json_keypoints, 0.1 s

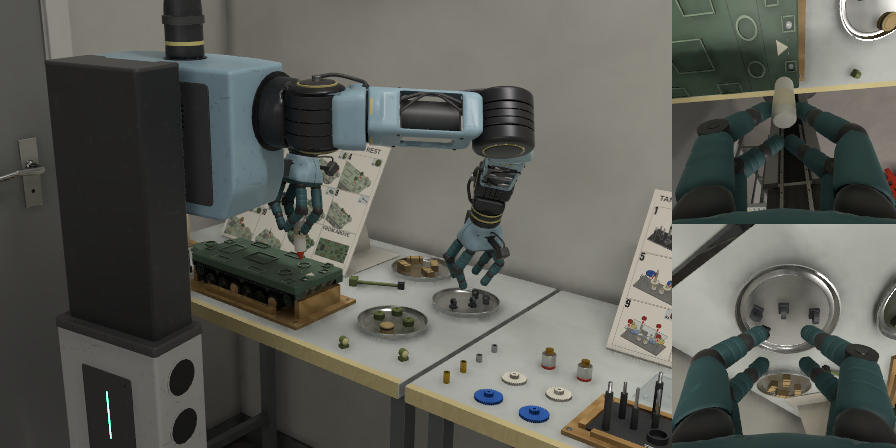R 504 -314 844, 18 25 -95, -81 59 0, 31, tips 19 -23 131, 19 24 131, -19 24 131, -19 -24 131. L 270 -50 969, -22 6 -97, -26 -97 0, 17, tips 19 16 131, 19 -17 131, -19 -7 128, -19 8 128. Base. Camera -962 -918 1449, 81 51 -30, 53 -85 0
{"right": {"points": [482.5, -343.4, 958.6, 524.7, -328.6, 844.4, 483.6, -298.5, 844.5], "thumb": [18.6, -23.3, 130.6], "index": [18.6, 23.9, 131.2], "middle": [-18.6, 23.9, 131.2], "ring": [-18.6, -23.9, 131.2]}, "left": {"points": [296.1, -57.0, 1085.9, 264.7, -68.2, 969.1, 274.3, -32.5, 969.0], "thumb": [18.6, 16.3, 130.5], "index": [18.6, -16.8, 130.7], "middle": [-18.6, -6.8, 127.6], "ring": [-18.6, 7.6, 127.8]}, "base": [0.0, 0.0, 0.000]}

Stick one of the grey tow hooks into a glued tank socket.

{"right": {"points": [482.6, -342.7, 958.9, 524.9, -328.0, 844.6, 483.6, -297.8, 844.7], "thumb": [18.6, -23.8, 130.3], "index": [18.6, 24.3, 130.5], "middle": [-18.6, 24.3, 130.5], "ring": [-18.6, -24.3, 130.5]}, "left": {"points": [306.0, 3.8, 1087.7, 276.4, -0.1, 971.0, 282.0, 21.2, 970.9], "thumb": [18.6, 9.9, 128.3], "index": [18.6, -5.3, 126.8], "middle": [-18.6, -6.3, 127.0], "ring": [-18.6, 5.9, 127.0]}, "base": [-0.1, 0.0, 0.000]}
